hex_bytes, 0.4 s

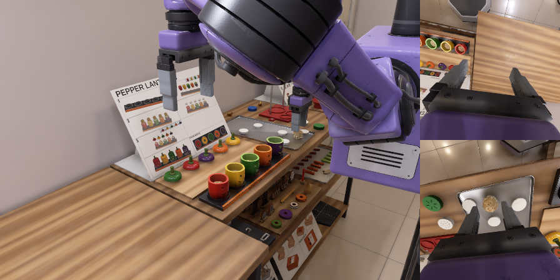R 329 485 1174, 0 100 0, -63 0 -78, 50. L -43 188 611, 0 100 0, -62 0 -78, 94. Base. Camera 1341, -1 42 91, 100 2 0

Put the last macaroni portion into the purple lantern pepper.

80780A873800800800772800800800800800800000800800800
